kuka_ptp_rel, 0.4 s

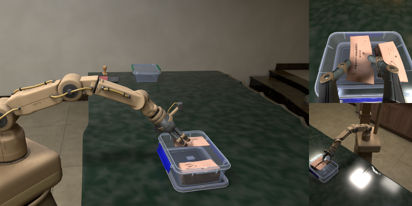R joints 49 60 50 1 27 71, 455 -436 864, 52 -52 -68, -68 -73 4, 40, tips 0 -28 122, 10 22 122, -10 30 124. Torso joints 334. Camera -346 -810 1338, 79 50 -36, 55 -84 4

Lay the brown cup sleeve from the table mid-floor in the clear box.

PTP_REL {A1 0.21, A2 5.02, A3 -5.93, A4 -1.47, A5 4.01, A6 -1.25}
GRIP(24.9)
